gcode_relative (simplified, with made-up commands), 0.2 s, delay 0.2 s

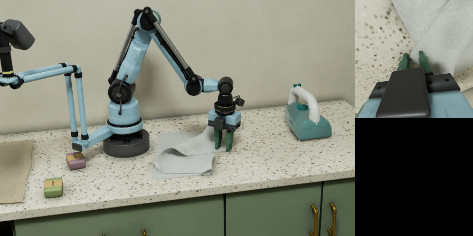R 291 152 13, -5 -1 -100, -99 -11 5, 29. Camera 1200 -1375 844, -54 75 -38, 82 57 -4

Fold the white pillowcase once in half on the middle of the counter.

G91 G1 X-3.6 Y-0.9 Z-0.7 A0.0 B0.2 C0.0 S9.7
